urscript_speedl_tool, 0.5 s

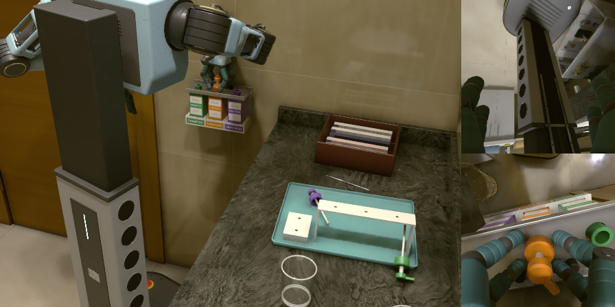R -36 697 1653, 0 100 0, -85 0 52, 29, tips 19 -22 131, 19 23 131, -19 23 131, -19 -22 131. L -369 720 1489, 7 82 -56, 99 -13 -7, 112, tips 19 66 131, 19 -66 131, -19 -66 131, -19 66 131. Base. Camera 1644, 1 51 86, 100 -1 0

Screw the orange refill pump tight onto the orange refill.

speedl(in_tool([0.000, 0.001, -0.001, 0.00, 0.00, -1.99]), a=5) # right
rq_move(191) # right
set_thumb([0.000, 0.000, 0.000]) # right
set_index([0.000, -0.002, -0.001]) # right
set_middle([0.000, -0.004, -0.001]) # right
set_ring([0.000, 0.000, 0.000]) # right
speedl(in_tool([0.000, 0.000, 0.000, 0.00, 0.00, 0.00]), a=5) # left
rq_move(0) # left
set_thumb([0.000, 0.000, 0.000]) # left
set_index([0.000, 0.000, 0.000]) # left
set_middle([0.000, 0.000, 0.000]) # left
set_ring([0.000, 0.000, 0.000]) # left
set_base([0.000, 0.000, 0.000])
